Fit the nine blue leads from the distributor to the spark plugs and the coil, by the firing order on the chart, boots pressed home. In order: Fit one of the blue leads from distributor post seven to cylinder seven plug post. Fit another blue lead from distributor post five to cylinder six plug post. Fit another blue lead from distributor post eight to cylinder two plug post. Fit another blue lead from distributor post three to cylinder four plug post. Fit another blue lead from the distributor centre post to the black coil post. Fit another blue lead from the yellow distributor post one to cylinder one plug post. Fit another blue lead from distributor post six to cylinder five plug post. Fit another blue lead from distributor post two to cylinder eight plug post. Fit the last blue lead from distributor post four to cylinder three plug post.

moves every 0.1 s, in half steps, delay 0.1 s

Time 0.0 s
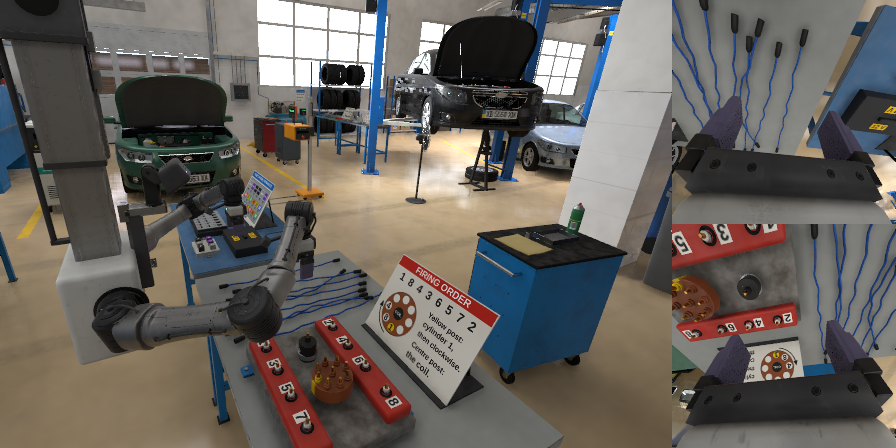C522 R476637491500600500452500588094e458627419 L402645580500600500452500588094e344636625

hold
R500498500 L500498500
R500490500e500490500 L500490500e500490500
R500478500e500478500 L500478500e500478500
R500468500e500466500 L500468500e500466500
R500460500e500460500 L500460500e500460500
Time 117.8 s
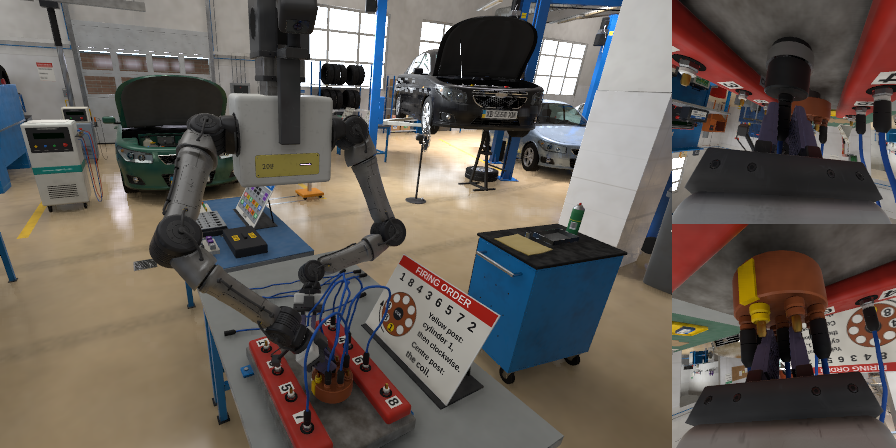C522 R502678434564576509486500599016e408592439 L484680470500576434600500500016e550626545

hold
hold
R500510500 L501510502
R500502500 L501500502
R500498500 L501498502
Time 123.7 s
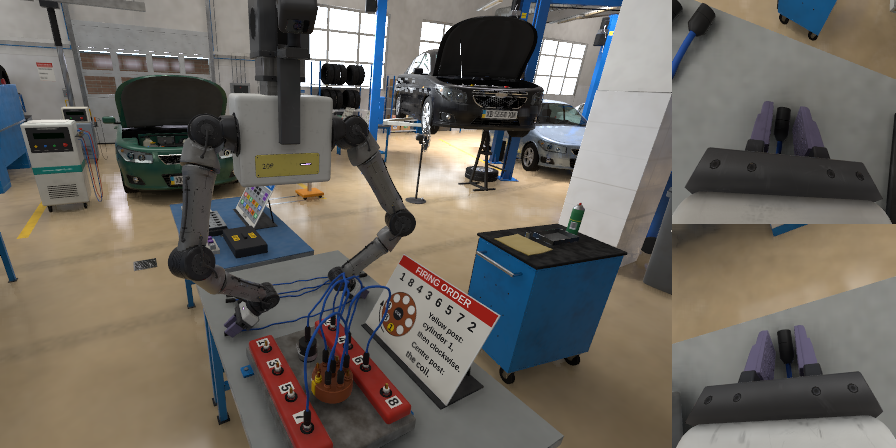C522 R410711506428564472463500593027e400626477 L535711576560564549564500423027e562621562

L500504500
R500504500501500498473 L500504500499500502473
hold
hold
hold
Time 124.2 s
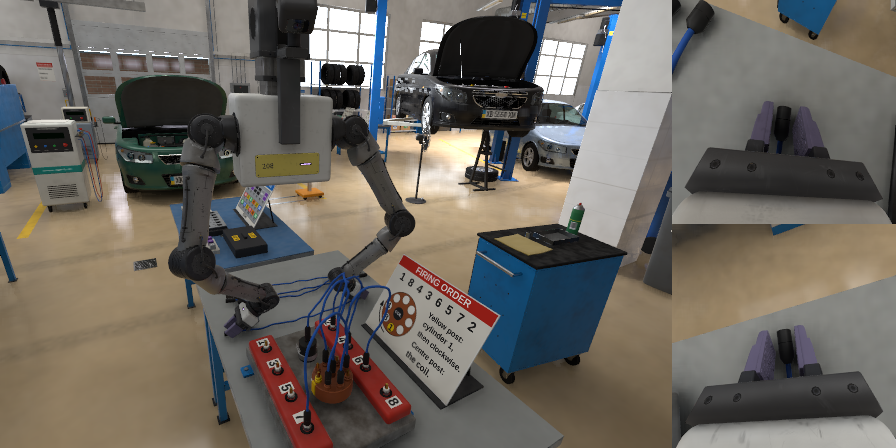C522 R410711506429564472463500593027e399626477 L535711576559564549564500423027e563621562

hold
hold
hold
hold
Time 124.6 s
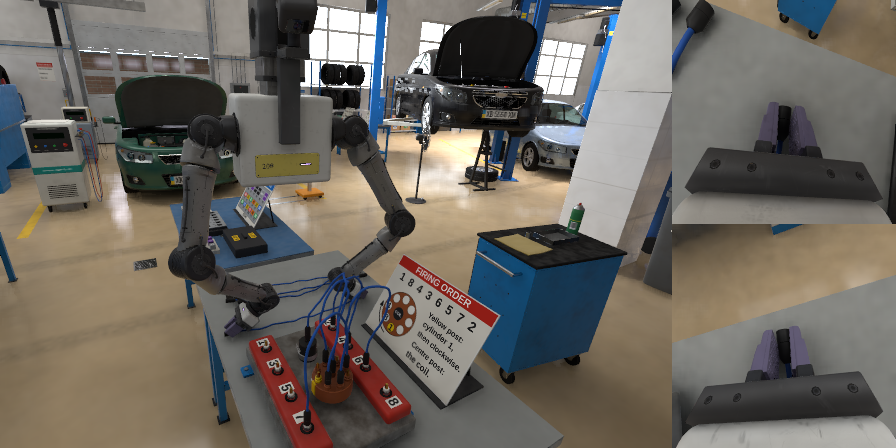C522 R411711506429564472463500593017e399626477 L535711576559564549564500423017e563621562

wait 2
R497496505502500493500 L499496504495500506500
R497488511506500486500 L496488507489500512500
R496476516510500478500 L491474513485500519500
R497466518512500471500e460476464 L489466514480500525500
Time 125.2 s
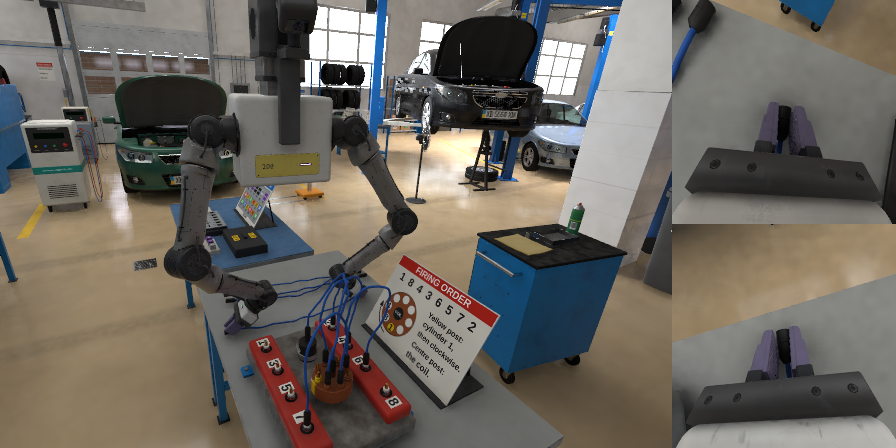C522 R410708508435572475463500593017e395624474 L534708577554572544564500423017e567618565

R497458520513500467500 L488460514475500528500e554456528
R497454520516500462500 L484454509474498531500
R497446509517498459500 L476446488472496533500
R500438492517496459500e407448469 L470442461472494533500
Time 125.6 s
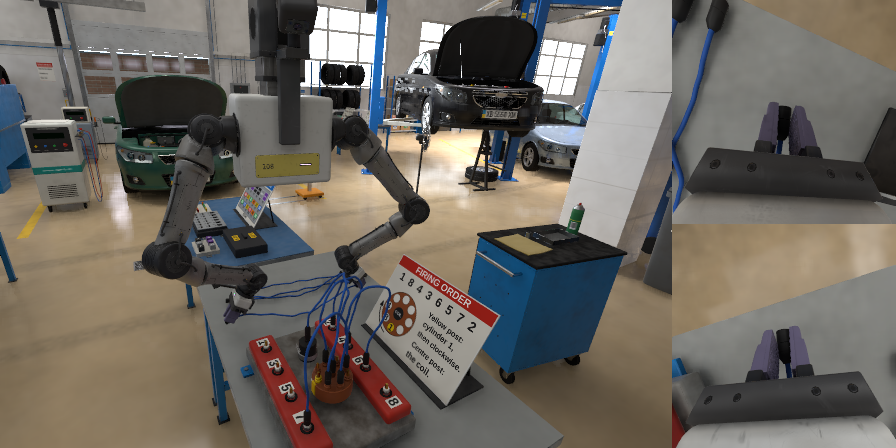C522 R410698512458589483463500593017e383617465 L530698578535589530565500424017e579608571

R502430472516496462500 L464440427472492531500
R504428457514496464500 L459438406473490529500
R506426450514494464500 L458438396475488526500
R506428450517494466500 L458438394474488524500
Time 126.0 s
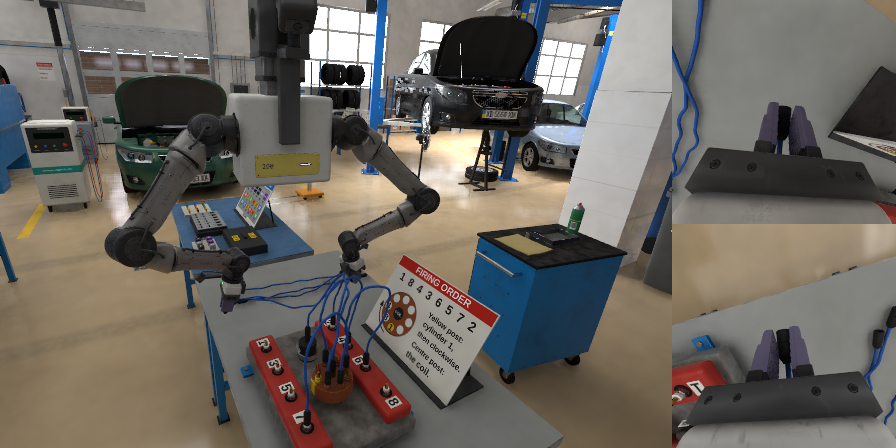C522 R411685505480598492460500592017e368606460 L523686563516598515569500428017e585601571

R505428453517494466500 L458438396474488524500e515484475
R508428450515494466500e411408497 L458438394474488524500e512486469
R508428450515494466500e413406509 L458438394474490524500
R508430452517496468500 L454440397473490523500
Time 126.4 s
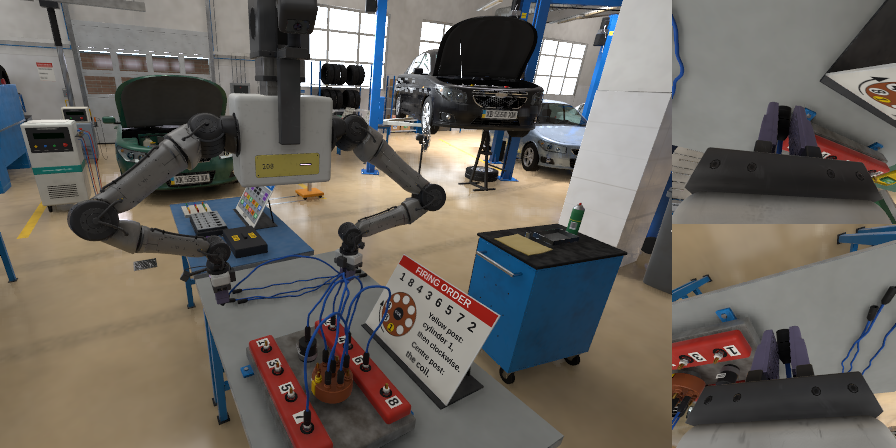C522 R412667494508600504455500589017e346582456 L513671538495600494576500435017e588597565

R521436446517494468500 L451444393471488521500
R540446438516494470500 L444452396473488521500
R564468429512494478500 L435472409478492517500
R585490422509494483500 L428492421481494514500e457546448
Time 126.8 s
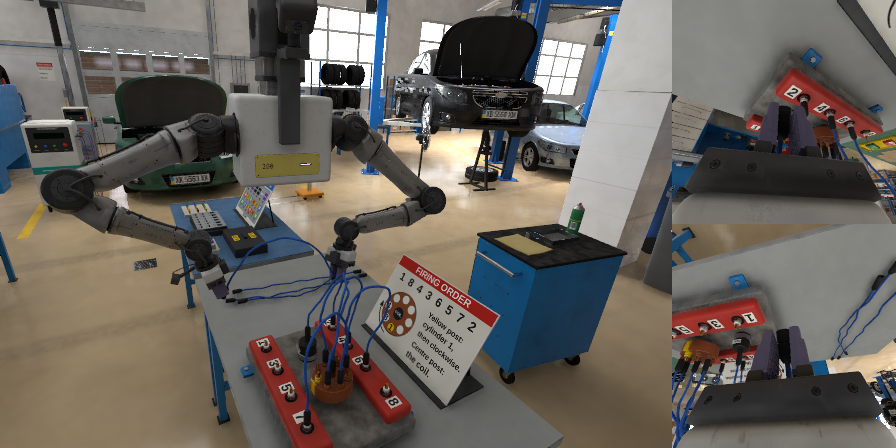C522 R420656481528595516452499588017e341568453 L501661516482595475580500441017e584602557

R597504421508492485500 L427504432484494511500e450548450
R599508425507492488500 L427508438486494508500e445546456
R600508424505494490500 L426510441486494508500e442544459
R600508424505494490500 L427508438486496510500
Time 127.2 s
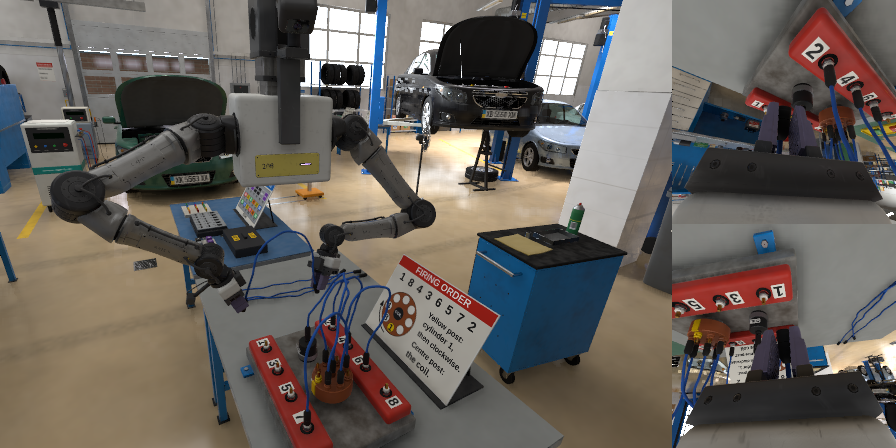C522 R438657466535591522447500585017e354568443 L487663504477591466583500444017e576609549

R598508423507494489500 L429508438486496510500
R596508423507494489500 L430508440486496508500
R597508425505494490500 L428508442486494508500
R597510427505494490500 L428508440486494508500e435528463
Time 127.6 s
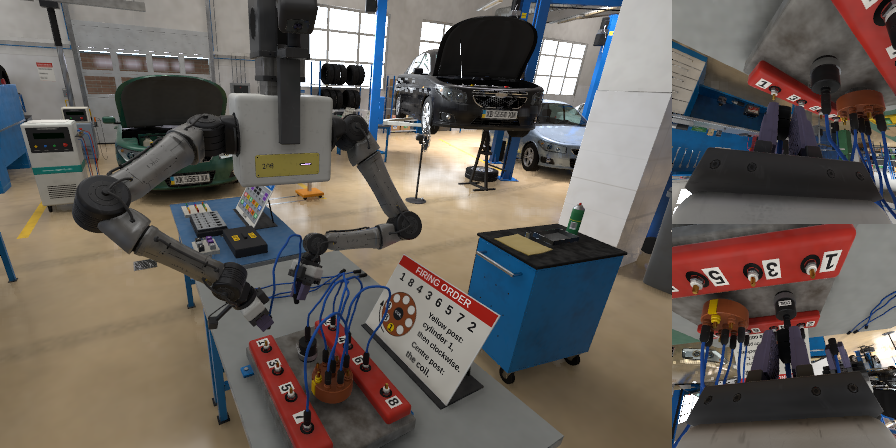C522 R462659448541586529443500582017e377570432 L470665490472585455585500447017e559620540

R599510425507494489500 L430508440488496508500
R595512428507494489500 L434510438488496508500
R586518439509496489500 L447520443490496507500
R576526452509496489500 L464532448491498505500
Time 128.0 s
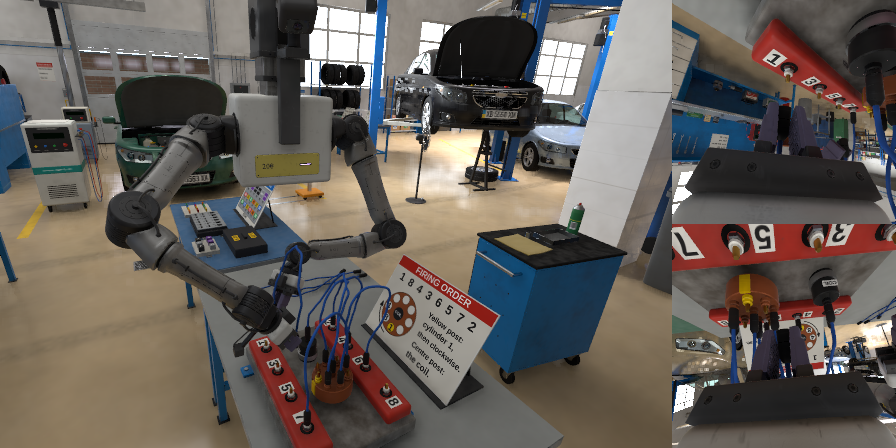C522 R482661433546581536439499579017e394580433 L456668477469579447587500450017e545624533

R560536470505498490500e564548518 L484542455
R543542485504500493500e556542519 L495548462496500501500
R527542494 L500544473
R516532499 L501532483
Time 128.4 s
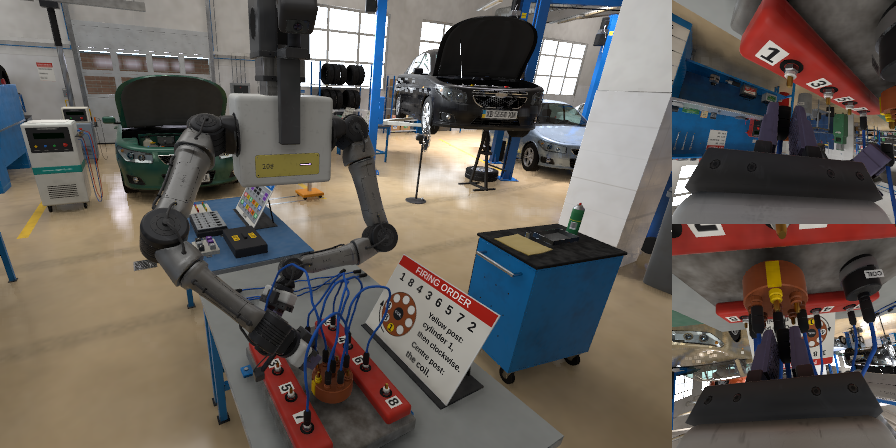C522 R492669428550577540438500579017e406589437 L453677468468576444587500450017e540625530

R509518502500500500500 L502516491
hold
R498502501
hold
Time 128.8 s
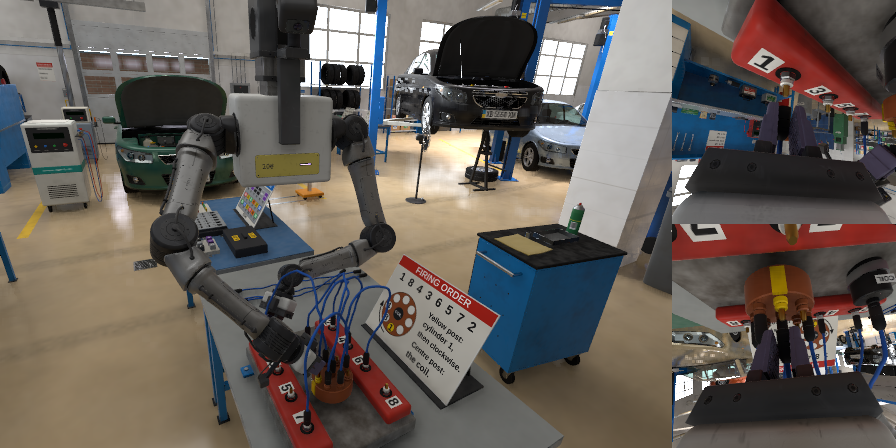C522 R493672428551577540438500579017e408591438 L453679467468576444587500450017e539626530

hold
hold
hold
hold
hold
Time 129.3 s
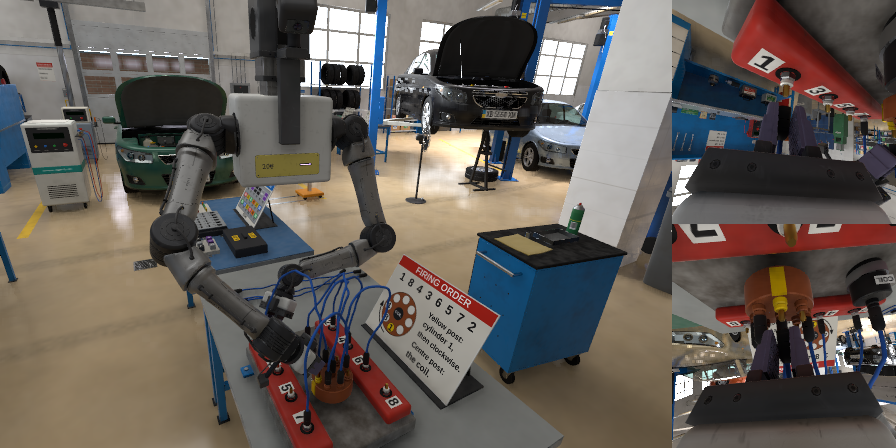C522 R493672428550577540438500579017e408591438 L454679467468576444587500450017e539626530

L500502500
R500504500 L500506500
R498508499 L501510502
R498510501 L501512502
R500508500 L501512502
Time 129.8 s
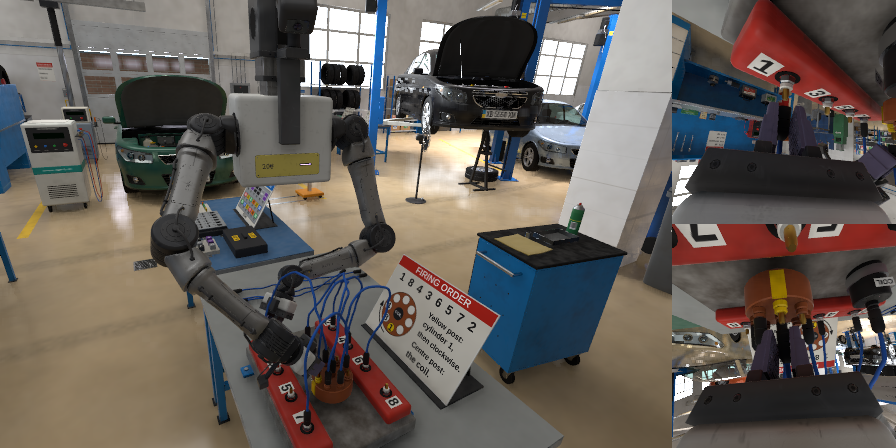C522 R493673428550577540438500579017e408592438 L454681468468576444587500450017e539626531

R502508499 L500510500
R500510500 L500510500e499498496
R500510500 L500510500
R500510500 L500510500
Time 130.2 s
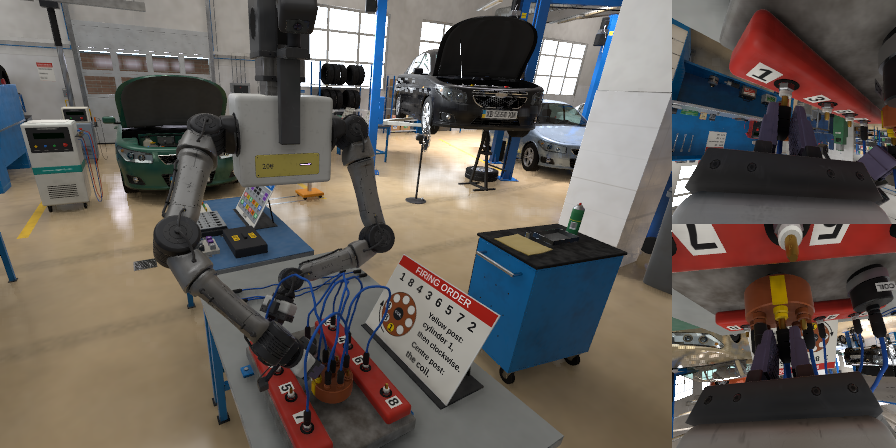C522 R493675428550577540438500579017e409593439 L454683467468576444587500450017e538626531

R500510500 L501512502
R500512500 L502514501502498499500
R498514499 L502514501
R498514499 L502514501
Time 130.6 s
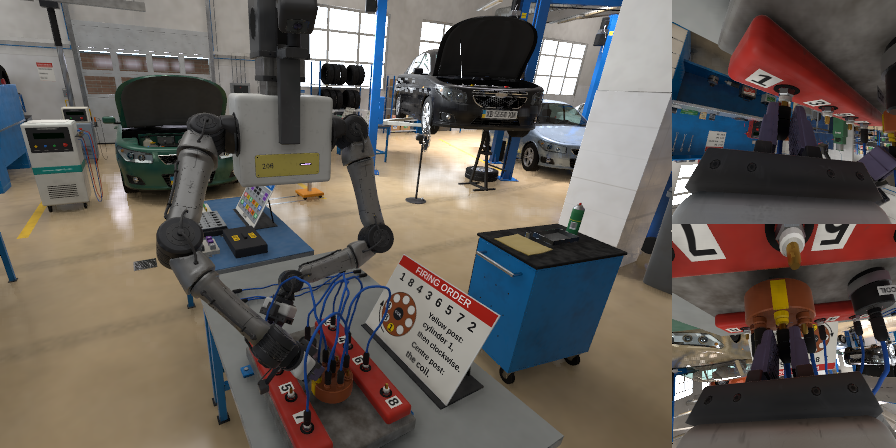C522 R493676428551576540438500579017e410594440 L453684467468576444587500451017e537626531

R498514499 L502516501
R498518499 L502518501
R498520499 L502522501
R498520499 L502520501
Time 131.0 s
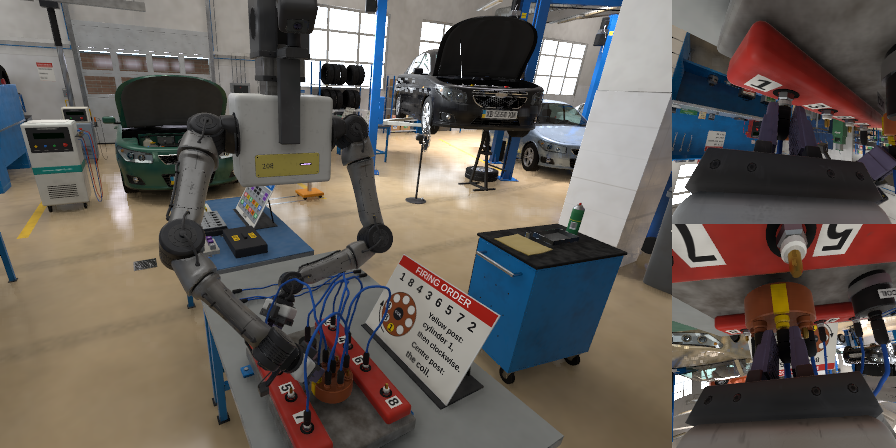C522 R493678428551576541438500578017e411595441 L453686467468576443587500451017e537627532

hold
hold
R498506499 L502508501
R498500501 L502500501
